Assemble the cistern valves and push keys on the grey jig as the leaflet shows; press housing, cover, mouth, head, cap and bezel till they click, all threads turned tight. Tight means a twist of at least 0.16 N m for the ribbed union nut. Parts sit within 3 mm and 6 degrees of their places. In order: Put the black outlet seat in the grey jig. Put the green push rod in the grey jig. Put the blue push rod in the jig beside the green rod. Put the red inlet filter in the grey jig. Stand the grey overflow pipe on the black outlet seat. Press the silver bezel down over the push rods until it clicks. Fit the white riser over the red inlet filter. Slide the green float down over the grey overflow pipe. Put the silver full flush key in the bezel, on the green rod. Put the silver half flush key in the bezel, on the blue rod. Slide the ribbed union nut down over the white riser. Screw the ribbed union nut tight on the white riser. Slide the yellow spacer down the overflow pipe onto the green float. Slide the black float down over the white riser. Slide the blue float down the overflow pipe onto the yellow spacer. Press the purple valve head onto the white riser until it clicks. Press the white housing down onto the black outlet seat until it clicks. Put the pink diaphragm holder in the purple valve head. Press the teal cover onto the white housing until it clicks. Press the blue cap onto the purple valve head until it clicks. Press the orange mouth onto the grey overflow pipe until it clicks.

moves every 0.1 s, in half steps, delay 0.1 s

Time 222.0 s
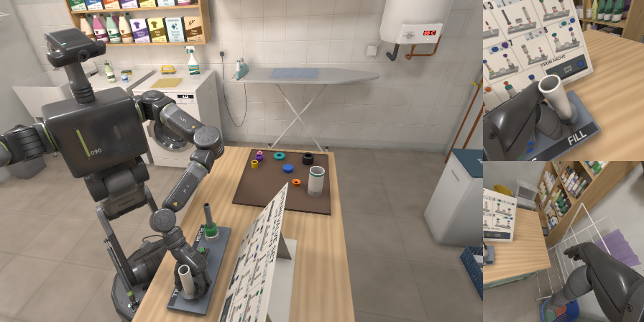C535 R383585329500600500559500419096t515488623i521606624m504606625r487607622l472604602e307582365 L450693361482593467412500547050t516487624i524421625m506421625r490460566l479461560e467621457

L506500499499600502500t500482498i499508499m500508498e531458529
L506498499499580502500r500500497
L504496498499560502500t500482497i499509499m500509498r500500497l501500497
L504496498498544499500
L504496498498536499500r500500497
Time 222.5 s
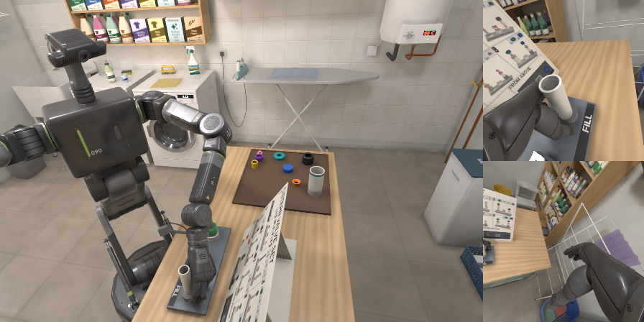C535 R383585328500600500559500419096t515488623i521606624m504606625r487607622l472604602e307583365 L450693361465592485458499591047t517485624i524423625m506423625r490460561l479461555e470613460

L504496498498534499500t499482497m500508499r500499497l500500498
L502496497499538502500
L502496497499546502500
L502496497500554500500t497481497m501506499r499499498l500499498
L501496496500554500500
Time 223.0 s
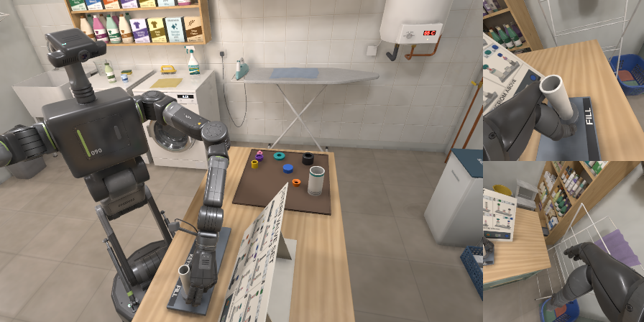C535 R383585329500600500559500419096t515488623i521606624m504606625r487607622l472604602e307583365 L450693360462593498492499600047t520486625i523424625m506425625r490459558l479460553e468626460

L500496497499550502500t494481497
L498496499499538502500t493481497i500507499r500498499l500499499
hold
Lt492480496m500504499
hold
